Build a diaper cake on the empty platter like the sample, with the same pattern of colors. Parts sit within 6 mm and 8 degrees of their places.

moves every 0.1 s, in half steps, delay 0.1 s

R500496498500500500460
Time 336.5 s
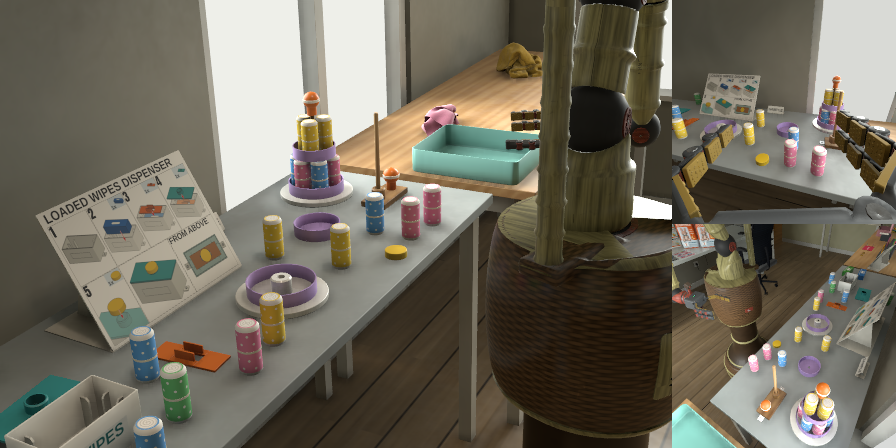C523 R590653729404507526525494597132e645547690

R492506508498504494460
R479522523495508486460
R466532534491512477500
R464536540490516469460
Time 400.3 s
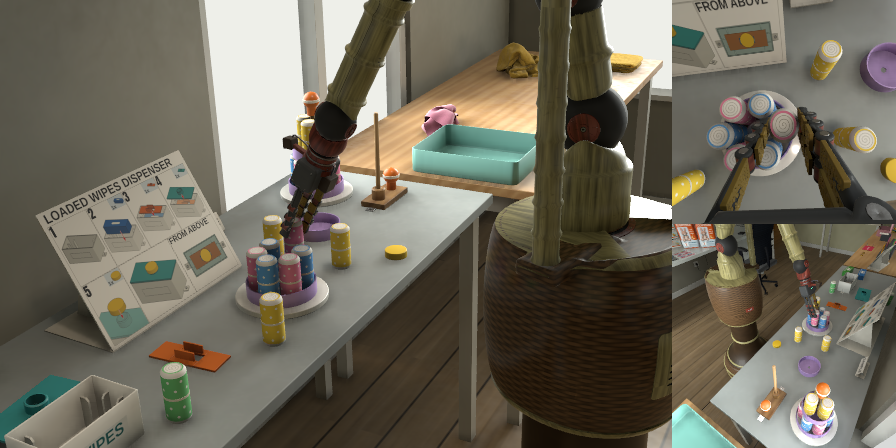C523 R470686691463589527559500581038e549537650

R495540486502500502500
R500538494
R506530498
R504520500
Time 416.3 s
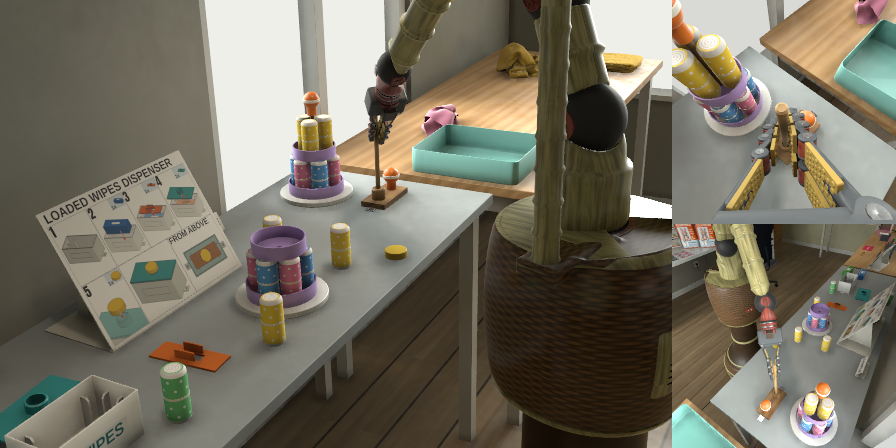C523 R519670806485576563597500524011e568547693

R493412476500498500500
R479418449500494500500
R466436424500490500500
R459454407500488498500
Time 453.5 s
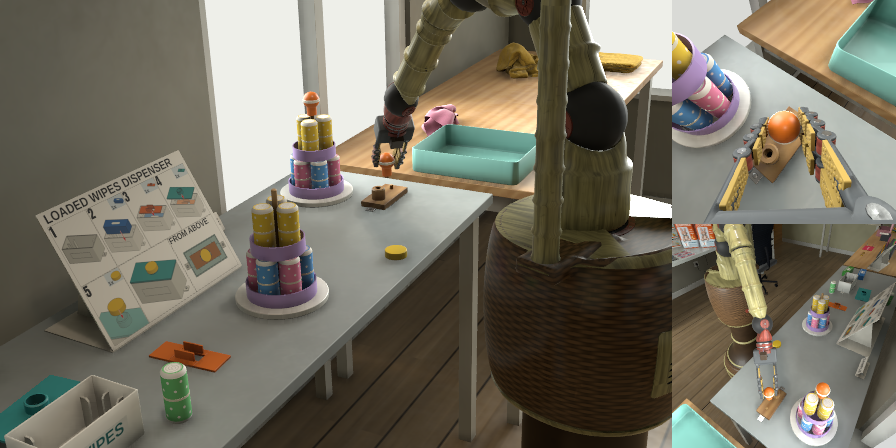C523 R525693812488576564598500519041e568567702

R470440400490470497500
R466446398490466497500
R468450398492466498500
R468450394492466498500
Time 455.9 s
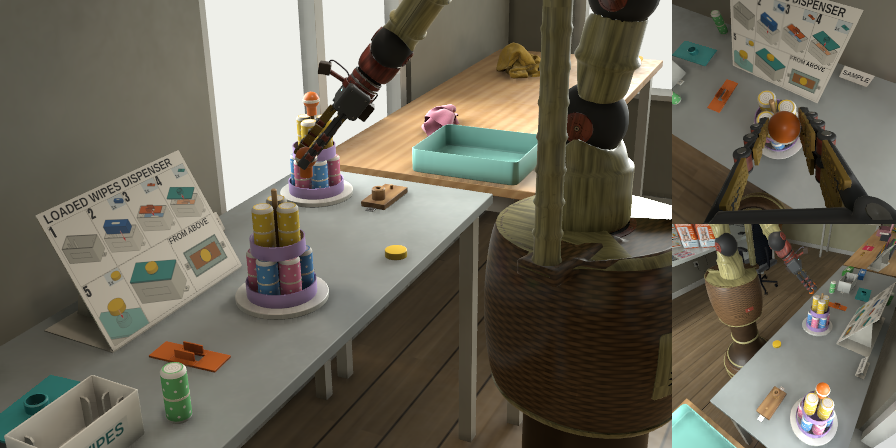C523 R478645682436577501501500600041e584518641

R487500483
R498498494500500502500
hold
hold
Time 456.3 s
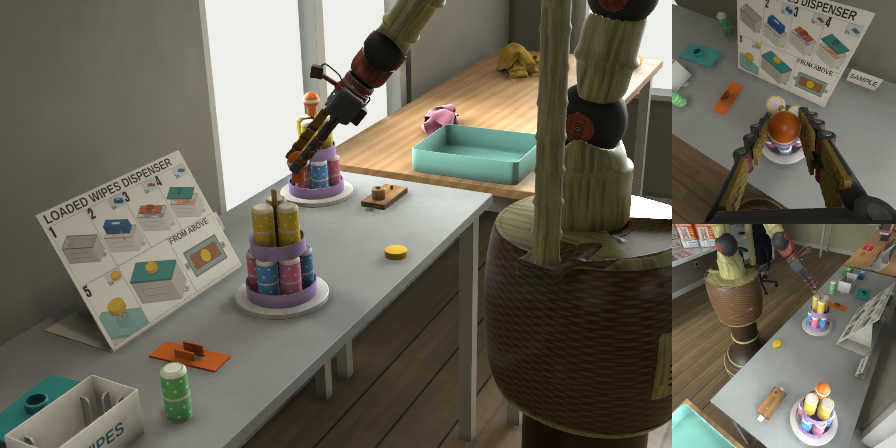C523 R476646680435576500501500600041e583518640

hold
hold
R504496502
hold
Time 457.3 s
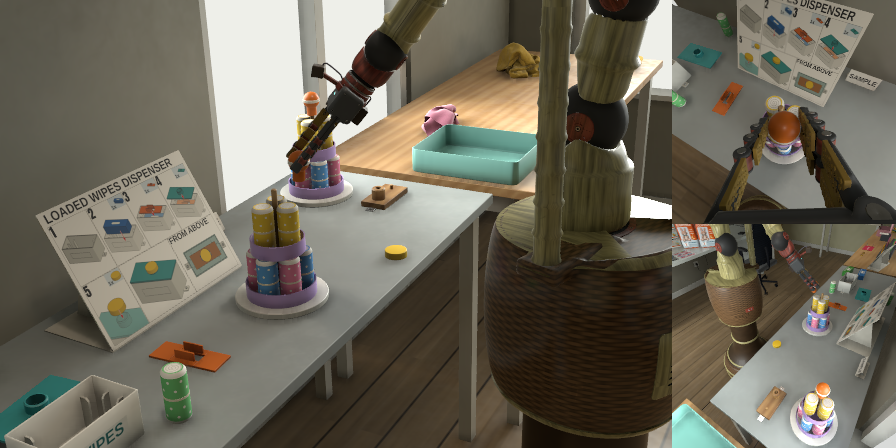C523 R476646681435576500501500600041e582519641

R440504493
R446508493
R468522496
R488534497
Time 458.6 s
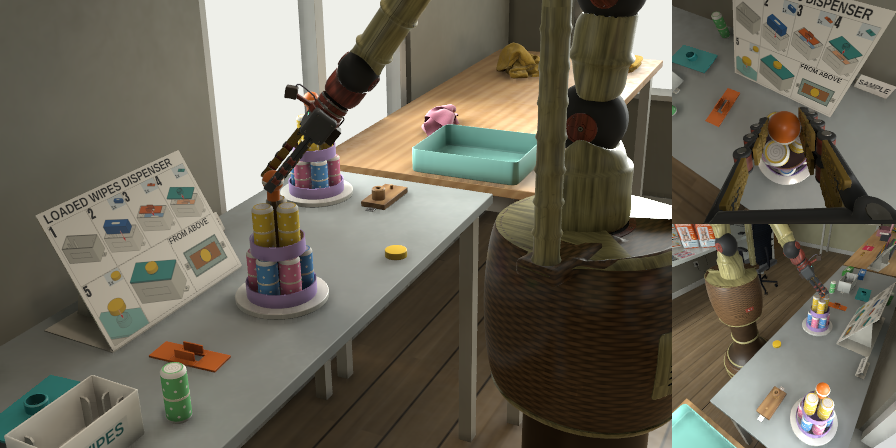C523 R463655679435576500501500600041e571526645

hold
hold
hold
hold
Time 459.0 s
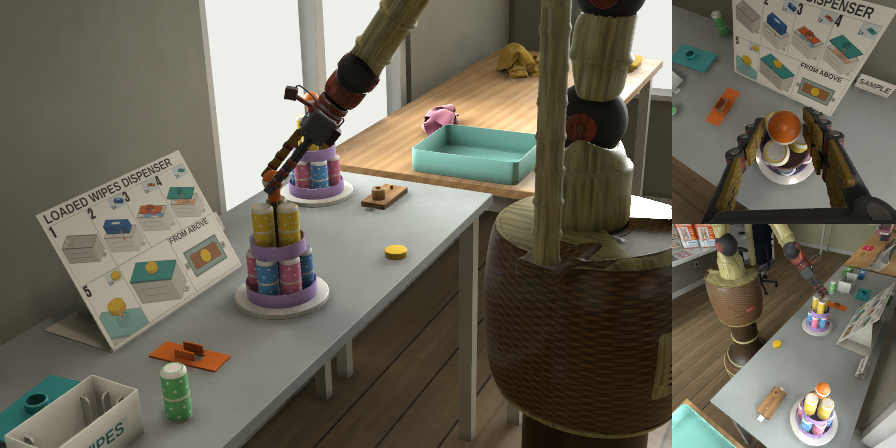C523 R463655679435576500501500600053e571526645

R506494500
R516480501
R532462500
R550442499
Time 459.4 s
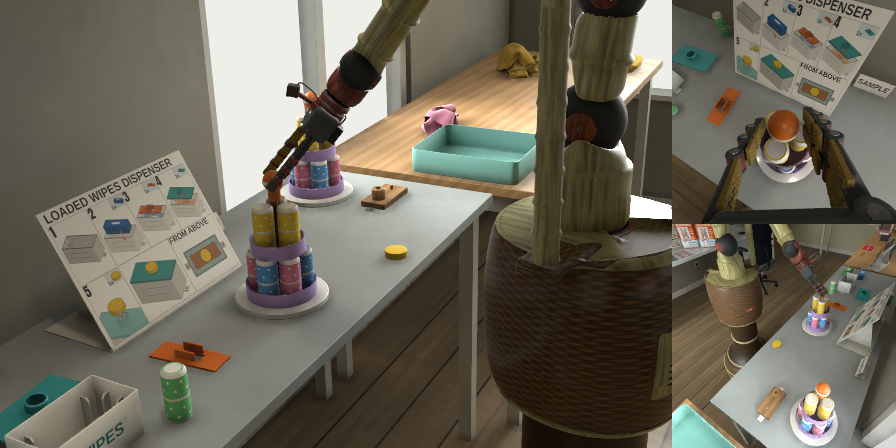C523 R465652679435576500501500600053e575524643

R560430499500500500527
R562426500
R560430501
R552440501
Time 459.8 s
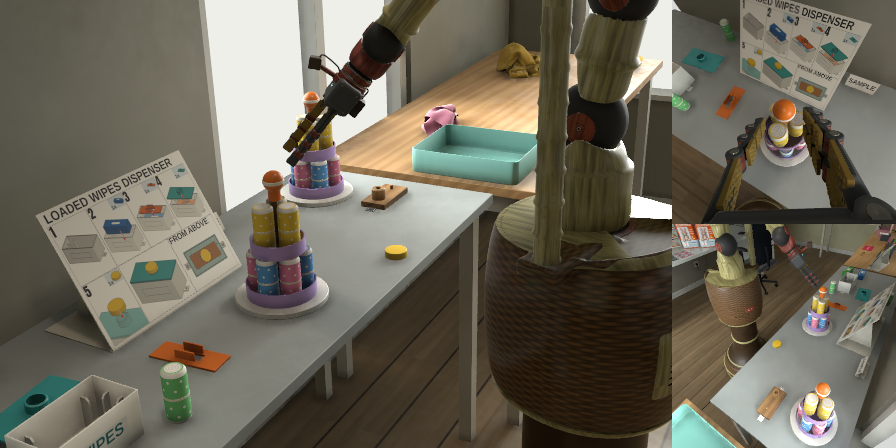C523 R478637679435576501501500600053e588514637

R542450500
R532462500
R524470501
R514482501
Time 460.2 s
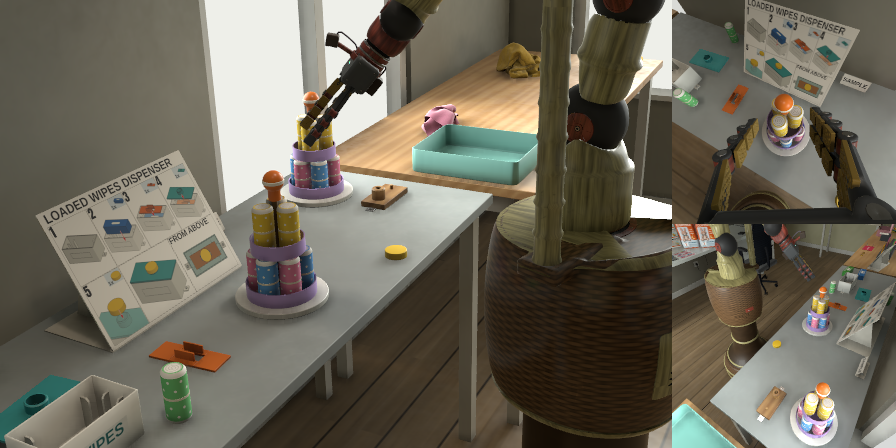C523 R485629679435576501501500600080e596510633

hold
hold
hold
hold
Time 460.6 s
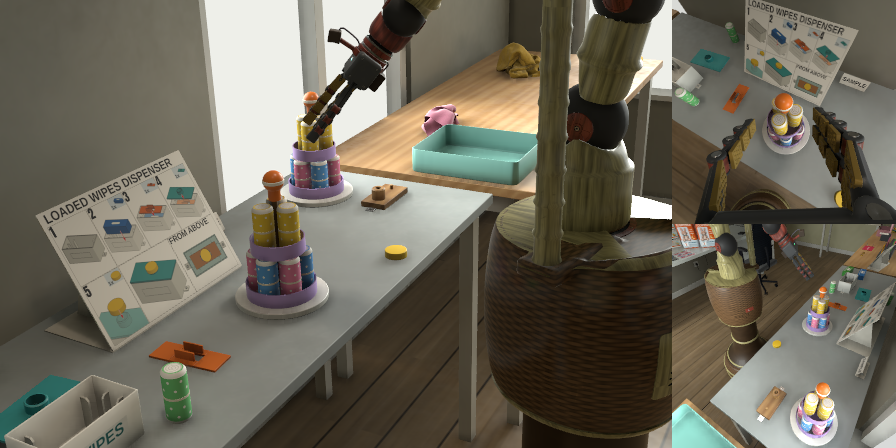C523 R485629679435576500501500600080e597510633

hold
hold
hold
hold
hold
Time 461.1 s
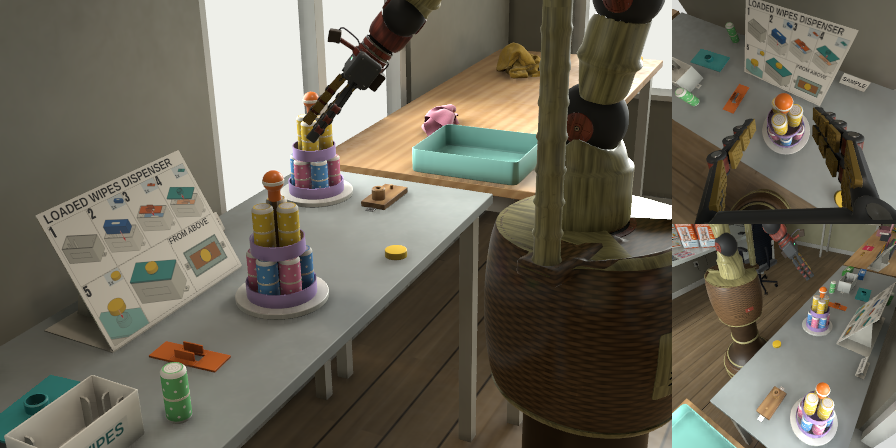C523 R485629679435576500501500600080e597510633

hold
hold
hold
hold
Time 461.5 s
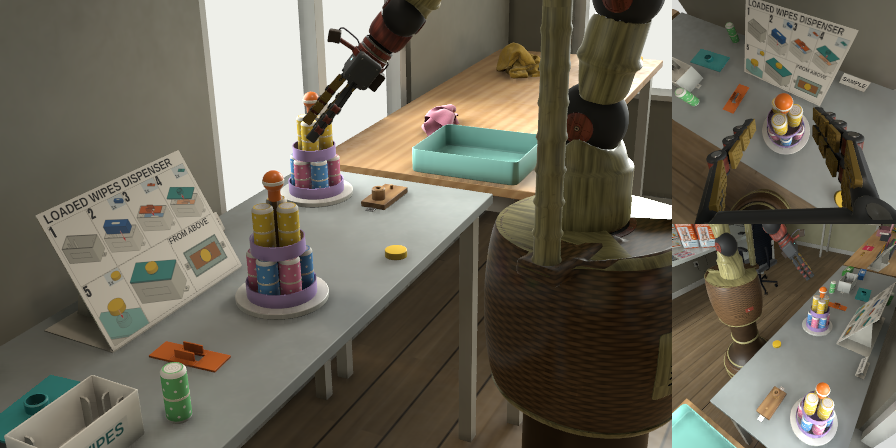C523 R485629679435576500501500600080e597510633

hold
hold
hold
hold
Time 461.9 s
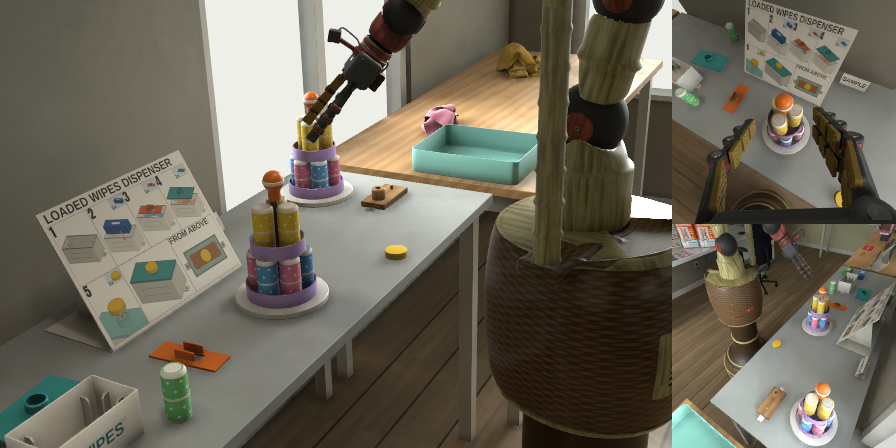C523 R485629679435576500501500600080e597510633

done
